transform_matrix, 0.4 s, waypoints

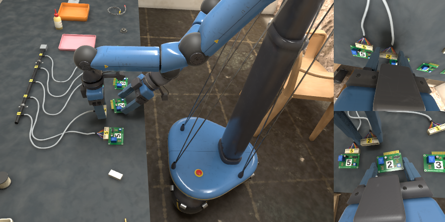R 485 157 25, 73 15 -67, 20 -98 0, 74. L 560 216 47, -11 -1 -99, 11 -99 -1, 51. Camera 427 864 755, -11 -67 -73, -99 5 10
right matrix: 0.660 0.197 0.725 0.485 0.132 -0.980 0.147 0.157 0.740 -0.001 -0.673 0.025; gripper: 0.074
left matrix: 0.987 0.112 -0.112 0.560 0.112 -0.994 -0.005 0.216 -0.112 -0.007 -0.994 0.047; gripper: 0.051

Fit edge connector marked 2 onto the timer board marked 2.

right matrix: 0.661 0.197 0.724 0.484 0.133 -0.980 0.145 0.157 0.738 0.001 -0.674 0.024; gripper: 0.063
left matrix: 0.977 0.186 -0.102 0.559 0.185 -0.983 -0.014 0.168 -0.103 -0.005 -0.995 0.029; gripper: 0.040
